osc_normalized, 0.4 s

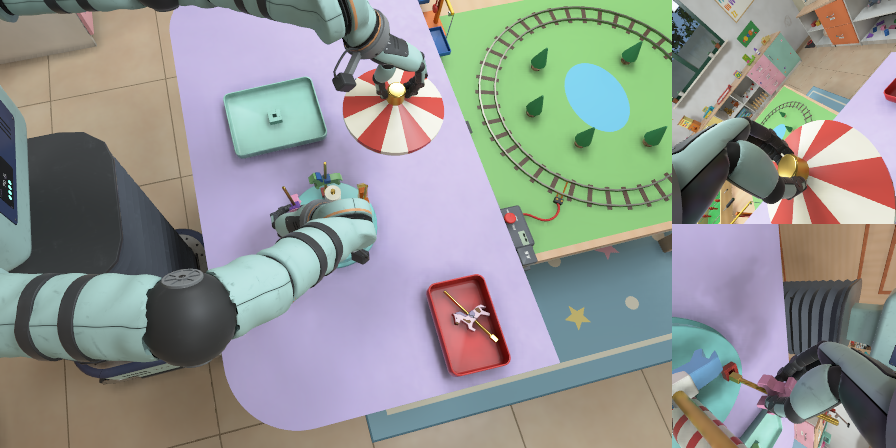R 492 -104 113, 18 65 -74, -97 1 -23, 10, tips 13 27 104, 18 49 105, 3 50 105. L 683 -19 292, 0 0 -100, -100 9 0, 23, tips 13 -21 104, 18 -57 105, 4 -56 105. Base. Camera 473 -442 934, 9 34 -94, 97 -25 1

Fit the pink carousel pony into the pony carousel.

[-0.004, -0.005, -0.022, 0.027, 0.028, -0.007, 1.00, 0.000, 0.000, 0.000, 0.000, 0.000, 0.000, 0.000, 0.000, 0.000, 0.000, 0.000, 0.000, 0.000, 0.000, 0.000, 0.81, 0.000, 0.000, 0.000, 0.000, 0.000, 0.000, 0.000, 0.000, 0.000, 0.000, 0.000, 0.000]
